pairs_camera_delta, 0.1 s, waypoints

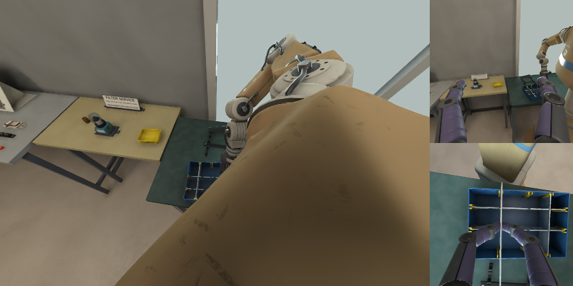R 60 147 616, -7 79 61, -100 -8 -1, 0, tips 0 -7 145, 0 5 146. L -469 278 59, 22 -77 60, 97 20 -10, 126, tips 0 75 146, 0 -74 147. Base. Head -58 56. Camera 709, 0 -56 -83

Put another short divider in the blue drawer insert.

R: position x=+0 y=+4 z=+0 rotation rx=+0.0 ry=+0.4 rz=+0.8 thumb thumb_x=+0 thumb_y=+20 thumb_z=-12 index index_x=+0 index_y=-31 index_z=-20 | L: position x=+0 y=+0 z=+0 rotation rx=+0.0 ry=-0.1 rz=+0.0 | base forward=+0 left=+0 turn_left=+0.0 | head pan=+0.1 tilt=-0.1
